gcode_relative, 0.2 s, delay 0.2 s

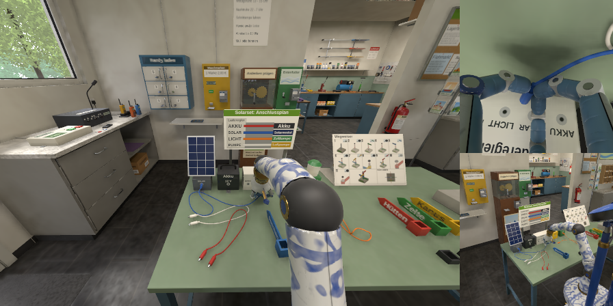R 630 -4 794, 36 -8 -93, 41 91 8, 5, tips 0 -16 133, 3 3 131, -8 7 132. Base. Camera 32 150 1328, 90 -1 -45, -1 -100 0

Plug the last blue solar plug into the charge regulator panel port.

G91 G1 X9.6 Y0.2 Z-2.8 A-2.2 B-1.4 C7.1 S0.0
